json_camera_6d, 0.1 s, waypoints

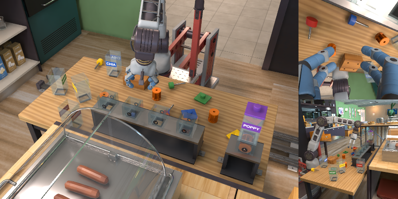R -32 -68 1162, -9 47 88, -99 -10 -5, 53, tips 18 -35 147, 18 34 146, -18 34 146, -18 -35 147. Base. Camera 865, -1 -76 -65
{"arm": {"position": [-0.032, -0.068, 1.162], "rotation": [-0.063, 0.875, -0.481, -0.994, -0.100, -0.052], "gripper": 0.053, "thumb": [0.018, -0.035, 0.147], "index": [0.018, 0.034, 0.146], "middle": [-0.018, 0.034, 0.146], "ring": [-0.018, -0.035, 0.147]}, "base": [0.000, 0.000, 0.000]}

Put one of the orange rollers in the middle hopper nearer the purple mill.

{"arm": {"position": [0.005, -0.071, 1.188], "rotation": [0.043, 0.932, -0.359, -0.992, -0.002, -0.125], "gripper": 0.054, "thumb": [0.018, -0.035, 0.147], "index": [0.018, 0.035, 0.146], "middle": [-0.018, 0.035, 0.146], "ring": [-0.018, -0.035, 0.146]}, "base": [0.000, 0.000, 0.000]}
